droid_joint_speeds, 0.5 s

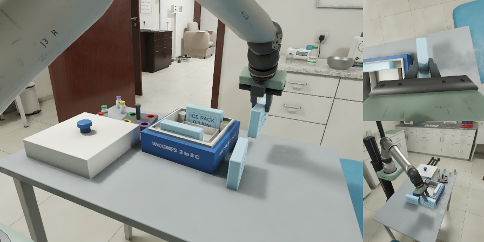R joints 37 43 12 73 4 39 -26, 684 -323 950, 46 -5 -89, -11 -99 0, 28. Torso joints 467. Camera -23 -378 1190, 84 37 -40, 41 -91 3

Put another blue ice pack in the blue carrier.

[-0.07, -0.49, 0.04, 0.67, 0.03, -0.20, 0.09, 1.00, 0.000]
